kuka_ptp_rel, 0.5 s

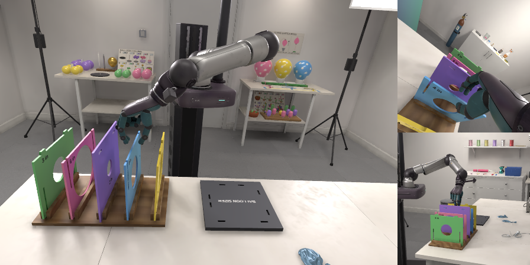R joints -21 72 -78 94 38 46 54, 475 -332 980, -3 -10 -99, -26 -96 10, 25, tips 15 26 124, 24 67 125, 6 66 125, -10 40 67, -21 39 60. Torso joints 727. Base. Camera 1116 -378 1283, -86 33 -40, 32 94 8

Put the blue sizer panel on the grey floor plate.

PTP_REL {A1 0.69, A2 1.83, A3 1.79, A4 0.15, A5 1.38, A6 -1.89, A7 0.50}
GRIP(10.2)
SET_thumb({thumb_x 0.2, thumb_y 5.3, thumb_z 0.1})
SET_index({index_x 0.0, index_y -9.3, index_z 0.1})
SET_middle({middle_x 0.0, middle_y -8.8, middle_z 0.1})
